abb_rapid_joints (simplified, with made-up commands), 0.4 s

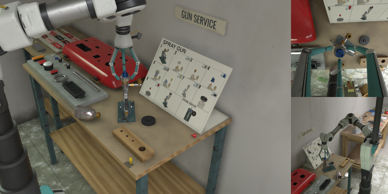R joints 107 31 -120 111 97 -65 -163, 540 -95 167, 0 0 -100, -53 -85 0, 53, tips 0 -33 200, 29 17 200, -29 17 199. Torso joints 472. Base. Camera -129 -1076 814, 53 65 -54, 78 -63 0
MoveAbsJ [107.1,31.0,-120.5,110.9,96.6,-65.3,-163.2], v10, fine, tool0;
g_MoveTo 53.3;
Set_thumb [0.0,-33.1,199.7];
Set_index [28.5,16.7,199.6];
Set_middle [-28.6,16.7,199.5];
Set_torso [471.6];
Set_base [0.0,0.0,0.0];

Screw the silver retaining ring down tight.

MoveAbsJ [106.6,31.0,-120.7,110.7,96.0,-65.0,-163.0], v20, fine, tool0;
g_MoveTo 52.4;
Set_thumb [0.0,-32.4,199.9];
Set_index [27.6,15.7,199.6];
Set_middle [-27.6,15.7,199.5];
